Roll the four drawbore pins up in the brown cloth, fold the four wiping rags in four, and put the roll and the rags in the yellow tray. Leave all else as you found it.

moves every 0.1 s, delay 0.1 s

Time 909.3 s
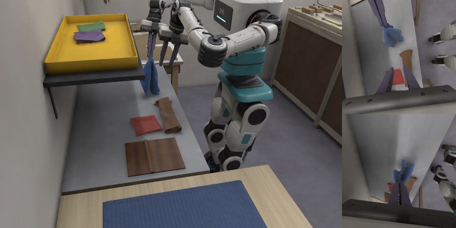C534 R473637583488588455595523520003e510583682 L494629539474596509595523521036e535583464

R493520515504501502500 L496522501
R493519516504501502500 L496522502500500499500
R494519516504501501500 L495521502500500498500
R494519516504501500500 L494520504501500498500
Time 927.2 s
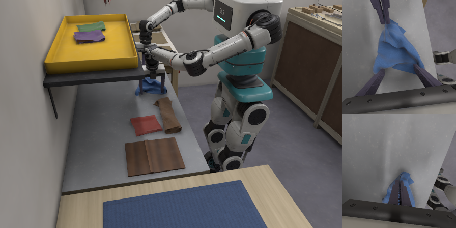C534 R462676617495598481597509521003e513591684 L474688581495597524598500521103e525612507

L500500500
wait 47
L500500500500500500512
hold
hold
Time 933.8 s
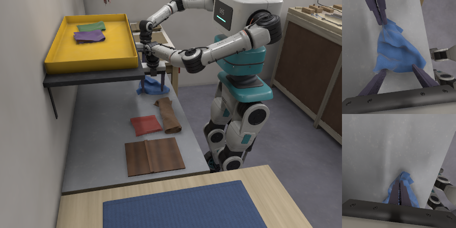C534 R462676617495598481597509521003e513590684 L476685580496598519598500518083e524609508

L503500504498501500500
L503500504497501500488
L503501504
L502501504498501500490
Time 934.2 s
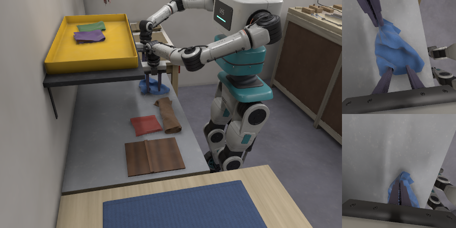C534 R462676617495598481597509521003e513590684 L477686581497599516599500517049e524609511

L501501503498502499500
L501501503498502499500
L500502502
L500504502
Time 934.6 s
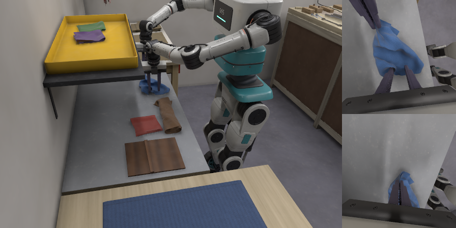C534 R462677617495598481597509521003e513590684 L478686583499599513599500514039e523608515

L500506502
L500507501
L500506500
L500504500
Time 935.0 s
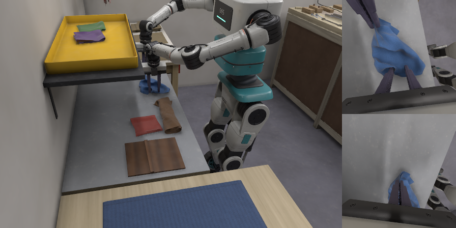C534 R462676617495598481597509521003e513590684 L477689584499599513599500514039e524609517

hold
hold
L499502498500499500500
L498502496499499500500
L497502493499499500500
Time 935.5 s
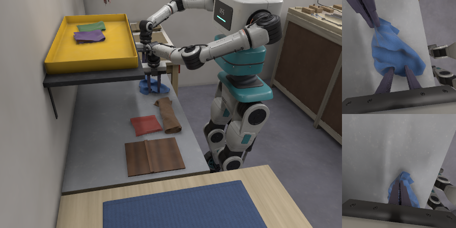C534 R462676617495598481597509521003e513590684 L477689583498599513599500515039e524609517

L497502491498498500500
L497502490
L496502490498499500500
L496502490498498499500
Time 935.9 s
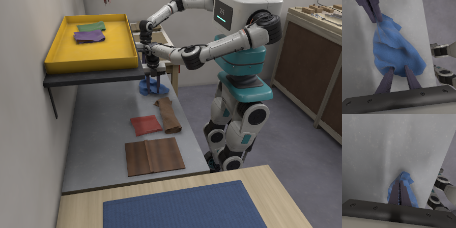C534 R462676617495598481597509521003e513590684 L476689581498599511599500516040e524609516

L496502490498498499500
L497502490498498500500
L497502490
L497502490498499500500
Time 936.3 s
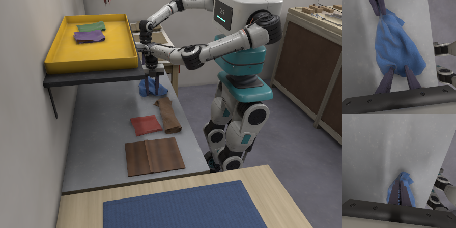C534 R462676617495598481597509521003e513590684 L475689577498600508598500519039e524608515

L496502490498498499500
L497502492
L498502494499499500500
L498502495
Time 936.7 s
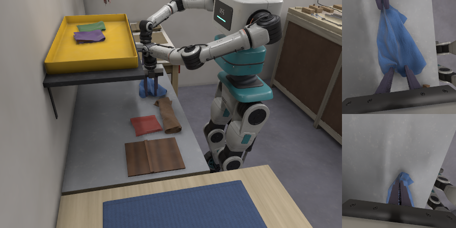C534 R462676617495598481597509521003e513590684 L474689574499600507598500521039e523608514

L499502497
hold
hold
L498502498499500500509
L497502498499500500518
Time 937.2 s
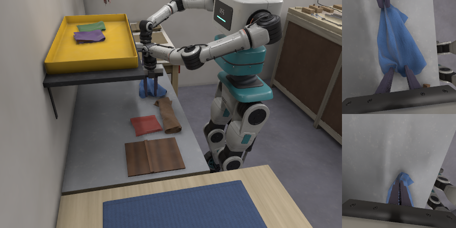C534 R462676617495598481597509521003e513590684 L473689573499600506598500521039e523608514

L497502498
L497502498500500500527
L497502499
L497502499500500500536
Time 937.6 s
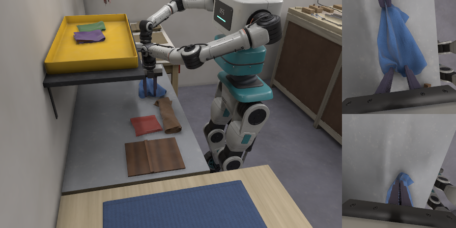C534 R462676617495598481597509521003e513590684 L472689573499600506598500521039e523608515

L497502499
L498502499500500500535
L498502500
L498502499500500500507
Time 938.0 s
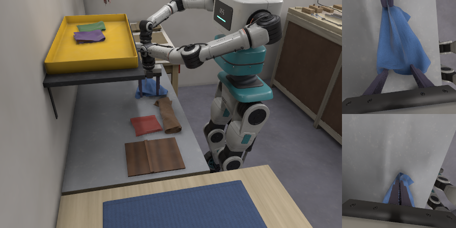C534 R462676617495598481597509521003e513590684 L471689573499600506598500521082e523608516

L498502499
L498502499500500500508
L498502499
L498502500500500500507
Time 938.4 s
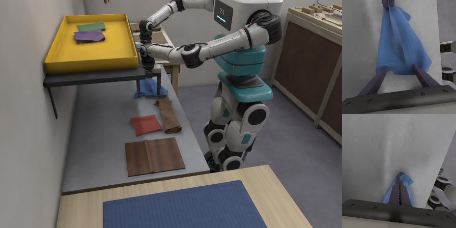C534 R462676617495598481597509521003e513590684 L471689573499600506598500521095e523607517

hold
L499502500500500500507
L498502500
hold
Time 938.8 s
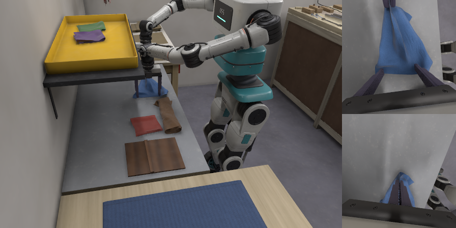C534 R462676617495598481597509521003e513590684 L470689573499600506598500521109e523607517

hold
hold
L500498499
L500494499
L500490500
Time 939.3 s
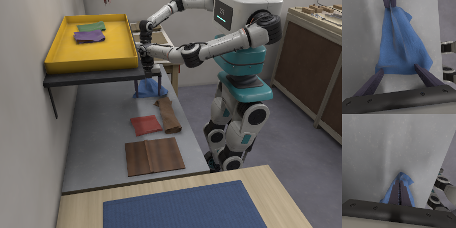C534 R462676617495598481597509521003e513590684 L470689573499600505598500521110e523607517

L501489500500500500492
L501492499
L501496500500499500477
L504498501
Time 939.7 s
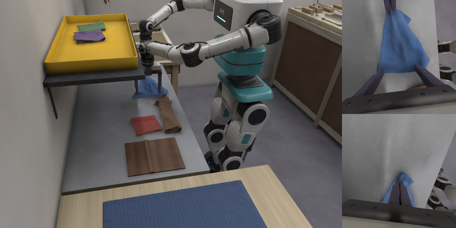C534 R462676617495598481597509521003e513590684 L470685573499600505598500521110e523606515

L507499501499500499463
L508500502
L509500502499500500485e499498496
L509500501
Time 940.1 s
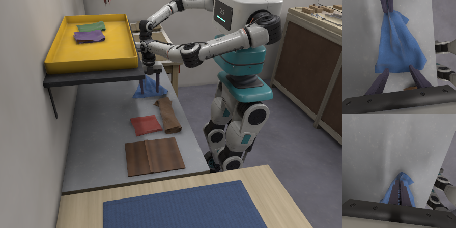C534 R462676617495598481597509521003e513590684 L473684573499600505598500522072e523606515

R500500500 L508499501500500500490
L507500502
L506502502500500499494
L505505502
